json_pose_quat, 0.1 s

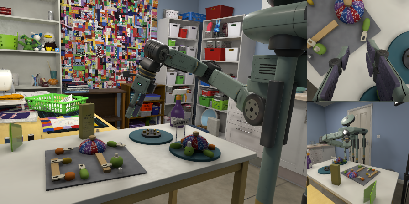R 545 343 164, 25 26 -93, 72 -69 0, 32. Base. Camera -240 722 365, 84 -51 -18, -51 -86 5
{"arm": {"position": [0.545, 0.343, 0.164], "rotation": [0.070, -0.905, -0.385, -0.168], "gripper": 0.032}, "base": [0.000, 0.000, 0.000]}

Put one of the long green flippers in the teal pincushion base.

{"arm": {"position": [0.579, 0.359, 0.123], "rotation": [0.077, -0.915, -0.333, -0.215], "gripper": 0.029}}
